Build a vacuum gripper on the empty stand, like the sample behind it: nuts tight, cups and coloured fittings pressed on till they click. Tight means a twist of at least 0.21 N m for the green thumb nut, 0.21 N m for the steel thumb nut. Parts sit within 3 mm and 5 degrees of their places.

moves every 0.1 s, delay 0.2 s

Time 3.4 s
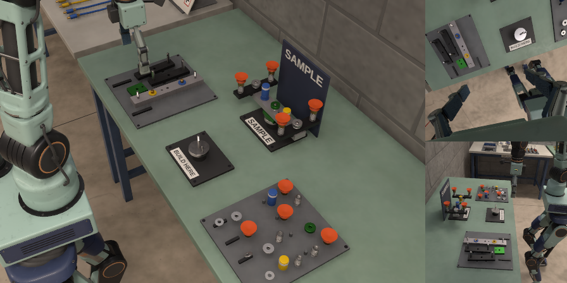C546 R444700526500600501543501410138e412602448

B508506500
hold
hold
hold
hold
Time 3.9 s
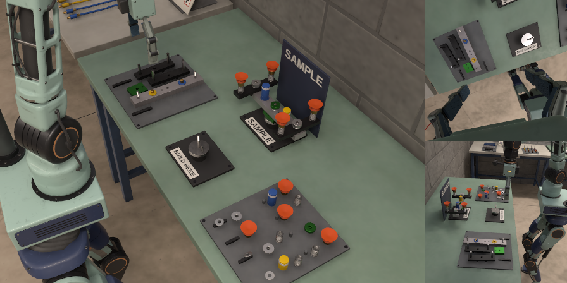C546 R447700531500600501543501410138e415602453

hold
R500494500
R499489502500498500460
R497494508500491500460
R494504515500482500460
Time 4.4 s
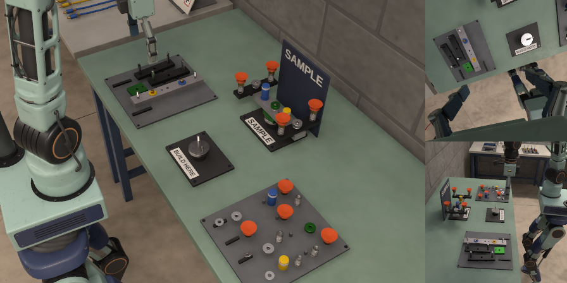C546 R446697531500600501544501410138e414602452

R491516524500472500460
R488525530500465500460
R486529534500461500460
R486530535500459500472
R486531535501458500500
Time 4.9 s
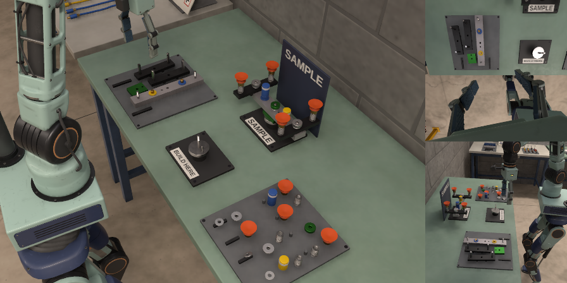C546 R442705542500600500581500441085e420606465

R486532536501458500500
R486532535501459500500
R486534534501460500500
R487540530501464500500
R489546527501468500500
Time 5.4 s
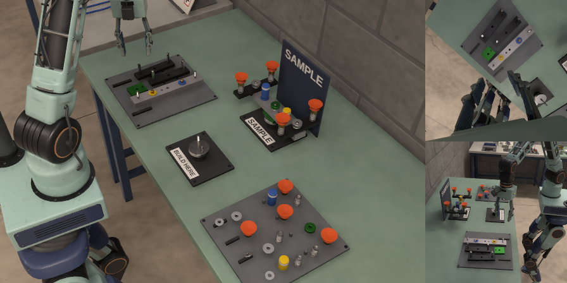C546 R433722562500600500599500517064e428617484

R493546519501477500500
R495543512501486500500
R498536506501493499500
R500528502
R500521500501500500500
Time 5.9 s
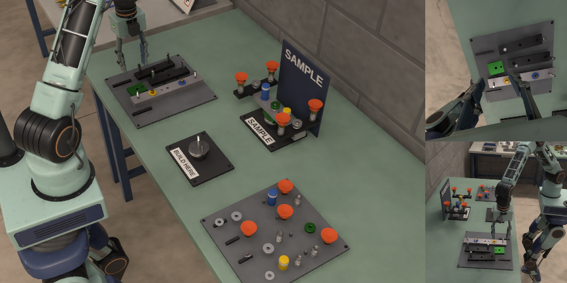C546 R429748573500600500581500559064e433631499

R500515499
R501508499
R501504499
hold
R500500501
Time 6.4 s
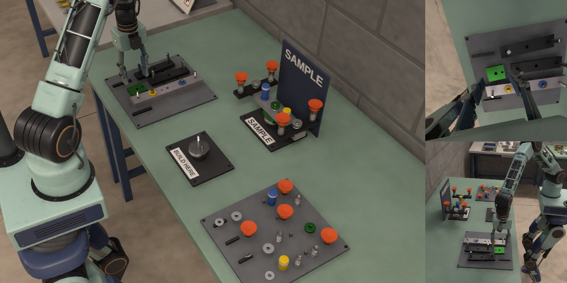C546 R429755573500600500581500559064e433634501

hold
R500500500
hold
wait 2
R500509500500501500500
R500518499500502500500
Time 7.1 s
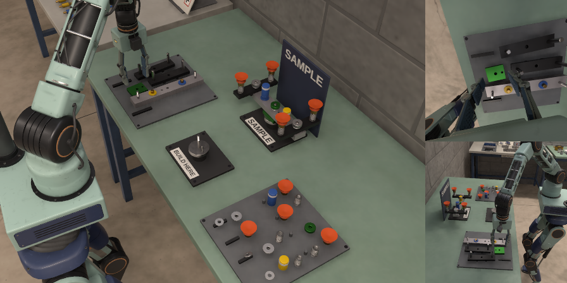C546 R429755573500600501581499559064e433634501

R499523499500503500500
R499522499
R499517500500501500500
R500512500
R500506500
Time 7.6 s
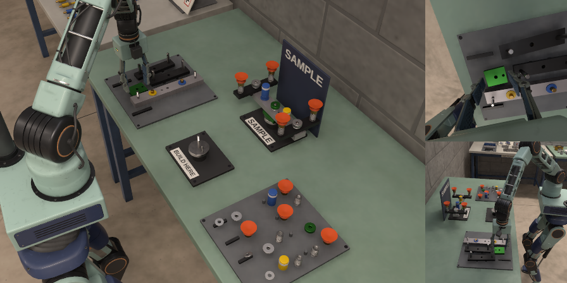C546 R429765573500600500583500556064e434639505

hold
R500500500
R500499500500500500471
hold
R500500500
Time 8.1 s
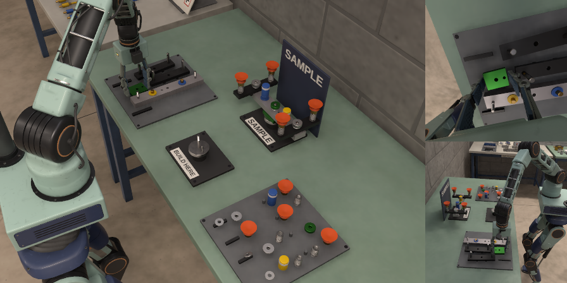C546 R429767573500600500583500556064e434640506

hold
hold
hold
hold
hold
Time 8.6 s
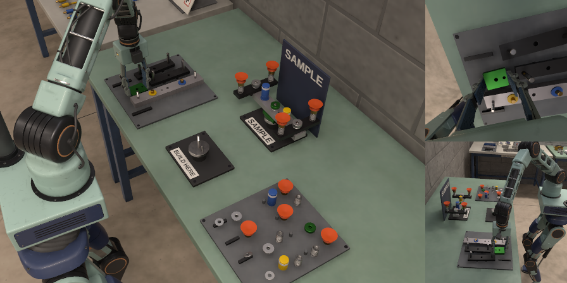C546 R429767573500600500583500556057e434640506

R500492500
R501482499500501500500
R506469492500505500500
R511460484500510500500
R520463471500517500500
R528474459500524501500
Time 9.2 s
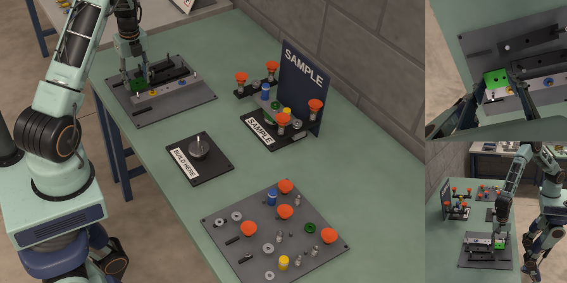C546 R431755569500600501587499549057e433631499

R533483453500528501500
R534488452499529501500
R535491452499530500500
R534491452499530500500
R534490451499530500500
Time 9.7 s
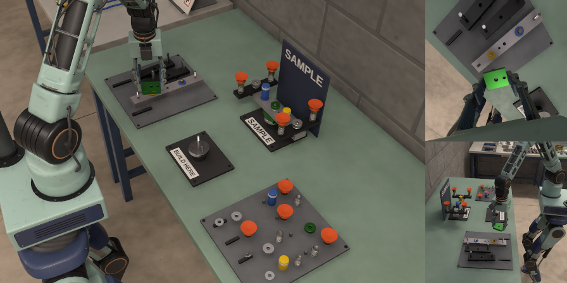C546 R451745542500600502600500494057e434616480

R534490451499529500500
R534490452499529500500
R534490453499529501500
R533491453499528501500
R531491455499527500500
